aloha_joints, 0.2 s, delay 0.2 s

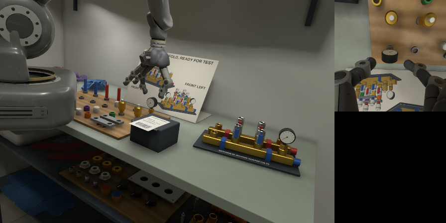R joints -13 31 33 108 -37 55 -83, 459 332 119, 0 0 -100, -60 80 0, 59, tips 0 -43 176, 30 125 157, 0 40 178, -30 125 157. Torso joints 755. Camera 172 -561 330, 36 88 -30, 93 -34 12
[-0.223, 0.546, 0.582, 1.883, -0.653, 0.962, -1.454, 0.39, 0.000, -0.043, 0.176, 0.030, 0.125, 0.157, 0.000, 0.040, 0.178, -0.030, 0.125, 0.157, 0.755]

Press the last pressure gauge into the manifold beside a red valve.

[-0.253, 0.606, 0.550, 1.886, -0.684, 0.904, -1.409, 0.38, 0.000, -0.040, 0.176, 0.030, 0.124, 0.157, 0.000, 0.038, 0.178, -0.030, 0.125, 0.157, 0.755]
